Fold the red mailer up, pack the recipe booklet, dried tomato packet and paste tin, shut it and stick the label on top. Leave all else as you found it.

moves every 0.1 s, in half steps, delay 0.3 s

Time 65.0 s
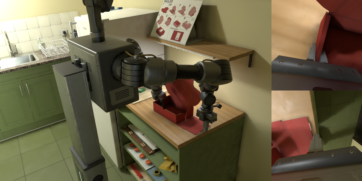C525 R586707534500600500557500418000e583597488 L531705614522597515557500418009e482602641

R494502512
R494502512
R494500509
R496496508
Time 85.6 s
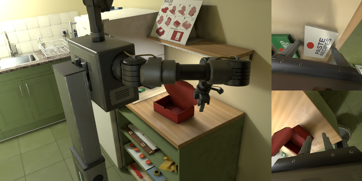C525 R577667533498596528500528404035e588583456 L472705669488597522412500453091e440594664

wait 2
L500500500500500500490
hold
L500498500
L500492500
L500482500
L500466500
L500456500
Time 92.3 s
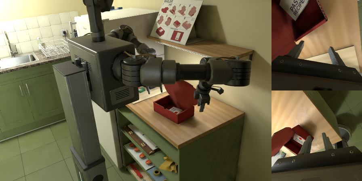C525 R577667533497596528500528404035e588583456 L518682628517598513403515517080e467579655

L435506636499484508500
L433508638499480508500
L440514623495468506500
L447526610492450506500
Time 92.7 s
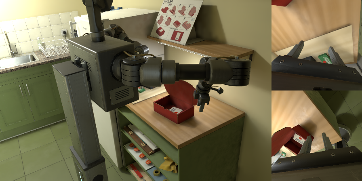C525 R577667533498596528500528404035e588583456 L505683655510599514401509506080e450578662

L459538588487428502500
L470544570483414500500
L476542555483418498500
L482534543486432498500
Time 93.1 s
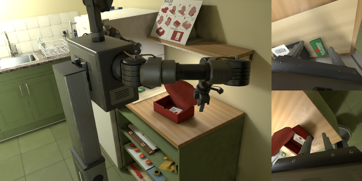C525 R577667533498596528500528404035e588583456 L494687678502599510402504481080e444582664

L489522526492460499500
L497508510497484500500
hold
hold
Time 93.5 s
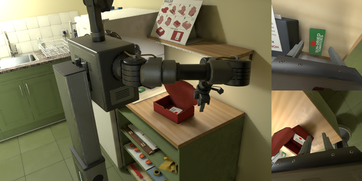C525 R577667533498596528500528404035e588583456 L489695689500600499425500434080e445590663

hold
L497522500
L494542502
L493552500
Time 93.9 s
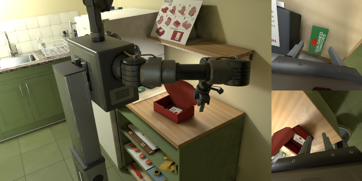C525 R577667533498596528500528404035e588583456 L489695689500600500426500433080e445590663

L498542501
L500528500
L502516499
L500506500
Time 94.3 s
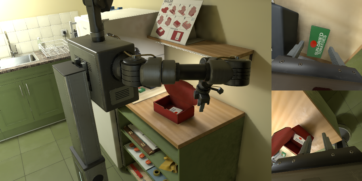C525 R577667533498596528500528404035e588583456 L488702689500600499426500433080e447596661

hold
hold
L499500498500500500468
hold
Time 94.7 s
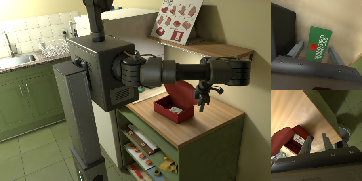C525 R577667533498596528500528404035e588583456 L489705689500600500426500433080e448597661

L500500500
hold
hold
hold
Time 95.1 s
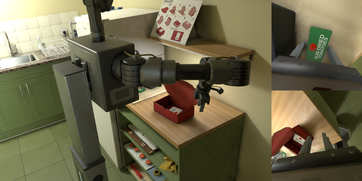C525 R577667533498596528500528404035e588583456 L489705689500600500426500433056e448597661

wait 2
L500502500500500500490
hold
L500500500
L499494498
L500484500
L500466500
L500454500
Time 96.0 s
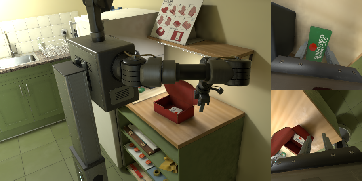C525 R577667533498596528500528404035e588583456 L489705689500600500426500433055e448597661

L500462500
hold
hold
hold
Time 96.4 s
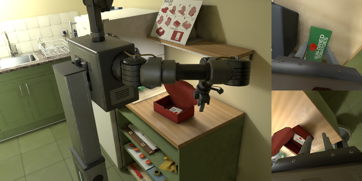C525 R577667533498596528500528404035e588583456 L488698689500600500426500433055e446592662

hold
L513472490506462495500
L525444484514424489500e460470513
L534424479518402484500e459466516
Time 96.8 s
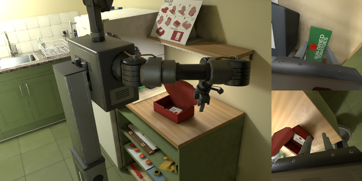C525 R577667533498596528500528404035e588583456 L489698689500600500426500433055e446592662

L534426475518400484500e472470509
L536434465515398486500e497480502
L537448450507398490500e518488497
L540468420498398491500e546502491
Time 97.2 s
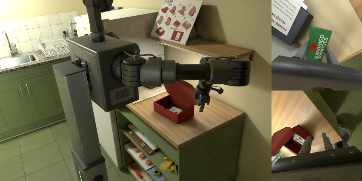C525 R577667533498596528500528404035e588583456 L494686685506599512473513405055e439587665

L542486396492396493500e559508486
L541496382488398494500e568504481
L542496376485396494500e572492479
L540496377485396494500e570478477
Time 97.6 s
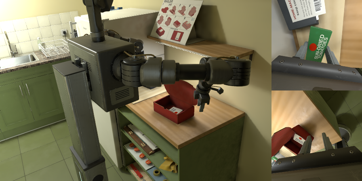C525 R577667533498596528500528404035e588583456 L501679672502599516539514409055e445586664

L539496378485396494500e563486478
L540494380485396494500e553492478
L542494379484396492500e550502477
L542496379484396492500
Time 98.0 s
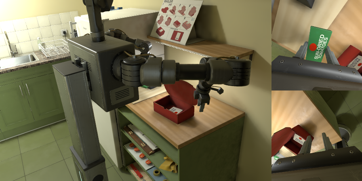C525 R577667533498596528500528404035e588583456 L509679648499600507588504453055e458584659

L539498378485398494500
L543496380485400494500
L550498380488408494500e563514460
L570508393494440499500e589504438
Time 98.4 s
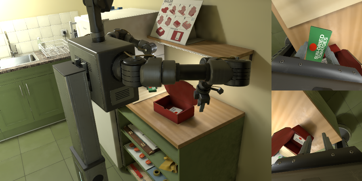C525 R577667533498596528500528404035e588583456 L517678625502600498598498519055e467586655

L591516404502474506500e616500408
L607522410506494508500e625506386
L605528414509498508500
L581552434506500505500
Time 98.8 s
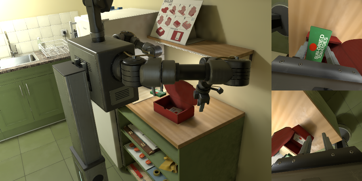C525 R577667533498596528500528404035e588583456 L529679605505600495581499559055e483589643

L552576459505500504500
L522596483
L508590497
L498568504
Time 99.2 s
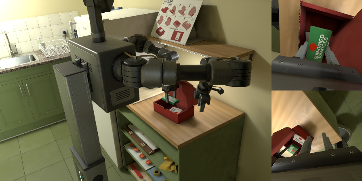C525 R577667533497596528500528404035e588583456 L546688591499600499581501559055e500594622

L498544504
L498522501
L500512500
L500504500
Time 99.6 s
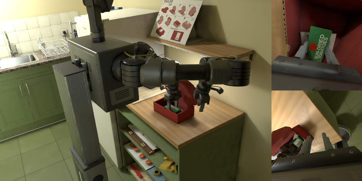C525 R577667533498596528500528404035e588583456 L547702591500600500581500559055e501603617

hold
hold
hold
hold
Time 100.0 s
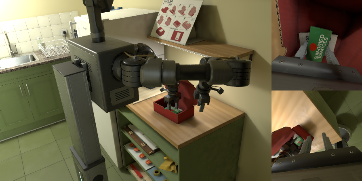C525 R577667533498596528500528404035e588583456 L547704590500600500581500559055e501605616

hold
L498498501
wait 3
L499500498500500500515
hold
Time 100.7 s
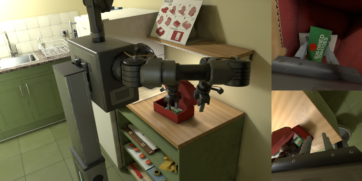C525 R577667533498596528500528404035e588583456 L547704591500600500581500559055e501605617

hold
hold
hold
hold
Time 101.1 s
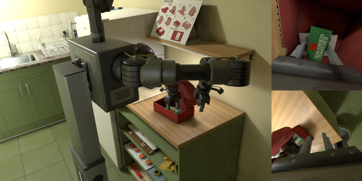C525 R577667533498596528500528404035e588583456 L547704590500600500581500559070e501605617

L500466500
L498434501498494497512
L494426509495466484500
L485442516490436470521
L481454522487414460500
L480456523485410456511
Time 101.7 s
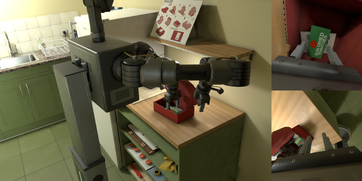C525 R577667533497596528500528404035e588583456 L547696590502600499579499561079e499600623

L481456522485408456500
L481456522486410458506
L478462537488420464500e448512537
L472472559492434473500e450500540
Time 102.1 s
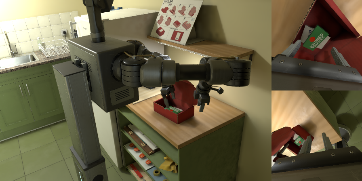C525 R577667533498596528500528404035e588583456 L543687594528596499535490593104e483603639

L462484599496454485500e431490552
L452494626500472497500e413486560
L448500641502484506500e401480564
L448500641500488507500e399478556
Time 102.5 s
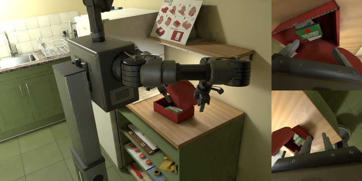C525 R577667533498596528500528404035e588583456 L538680605546588513481495598110e473604647

L448502644502488506500e400478547
L448500641502488506500
L448500641503486508500
L452502633502486506500
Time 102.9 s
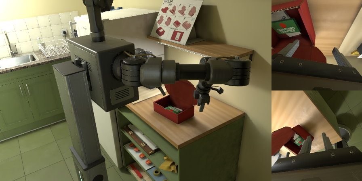C525 R577667533498596528500528404035e588583456 L529680630542589518472494596110e454600658

L476512585496490501500
L500520533489496496500
L512516499489498496500
hold
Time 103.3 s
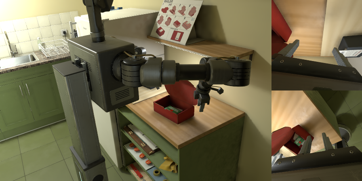C525 R577667533498596528500528404035e588583456 L520680656536591522464492593110e440598663

L503500498499500498500
hold
hold
hold
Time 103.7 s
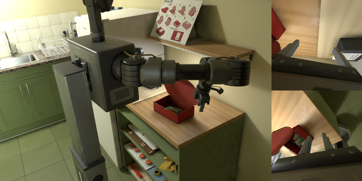C525 R577667533498596528500528404035e588583456 L521683657538591517463498593110e439599663

L497500500
R500500497 L497500500 B500500498
R501500494500502500500 L496500501500498500500 B500500497
R500500493 L496500501 B500500494
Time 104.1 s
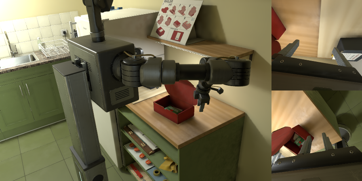C525 R577667533498596528500528404035e588583456 L521683657538591517463498593110e438599663

R501500492 L492500503 B500500493
R501500492500502500500 L491500504500498500500 B500500491
R503500490 L486500508 B500500489
R501500492 L482500509500496500500 B500500487
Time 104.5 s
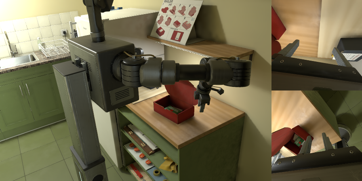C525 R577667531498596528498528404035e587583453 L522683656538591517463498593110e440599663

R500500490500502500500 L478498511500496500500 B500500486
R500500493 L474498512500496500500e479490506 B500500485
R500500493 L469500516500494500500 B500500483
R500498493 L468500517500494500500 B500500482
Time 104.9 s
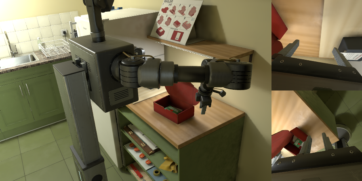C525 R578667525499596528494528404035e585583446 L524683655539591517464498593110e442599664

R501500492500502500500 L464500519500492500500 B500500481
R501500492 L463500520500492500500 B500500480
R501500494 L458500521500492500500 B500500478
R500498493 L457500522500492500500 B500500477
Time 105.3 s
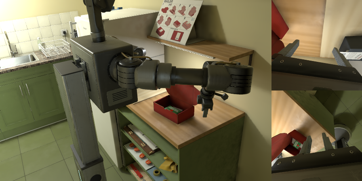C525 R579667517501596528488528405035e581583438 L525683655539591516466498594110e444598665

R501500494500502500500 L454500525500492500500 B500500477
R499500496 L452500526500490500500 B500500476
R500500497 L449500528500490500500 B500500475
R499500496 L449500528500490500500 B500500475
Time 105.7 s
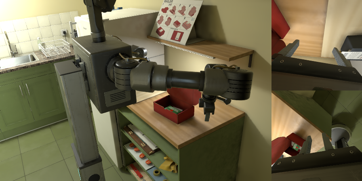C525 R579667507503596528482528406035e576583428 L527683654539591516466498594110e447597666

L447500530500490500500 B500500475
L446500528500490500500 B500500474
R499500498 L446500531500490500500 B500500474
L444500529500490500500 B500500475
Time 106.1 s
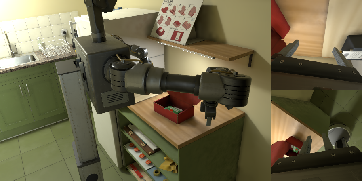C525 R579667497505596528474528408035e570583418 L528683653539591516467498594110e449595668

L444500532500488500500 B500500475
L443500530500488500500 B500500475
L446500531500490500500 B500500475
R501498502 L444500529500490500500 B500500476
